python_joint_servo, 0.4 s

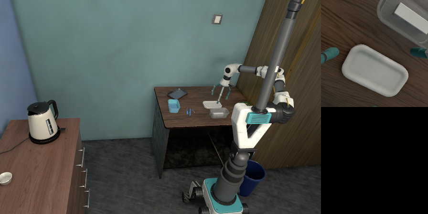R joints 110 27 -119 68 -68 71 124, 676 -101 100, 1 7 -100, -3 100 7, 135, tips 0 -74 199, 64 37 200, -64 37 200. Torso joints 246. Base. Camera -906 781 1213, 78 -18 -60, -15 -98 10
arm.servo_j([1.918, 0.467, -2.069, 1.195, -1.189, 1.231, 2.161])
arm.gripper.move(0.135)
arm.move_thumb(0.000, -0.074, 0.199)
arm.move_index(0.064, 0.037, 0.200)
arm.move_middle(-0.064, 0.037, 0.200)
torso.move(0.246)
base.move(0.000, 0.000, 0.000)

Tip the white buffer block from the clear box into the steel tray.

arm.servo_j([1.921, 0.784, -2.006, 1.602, -1.176, 1.087, 2.220])
arm.gripper.move(0.136)
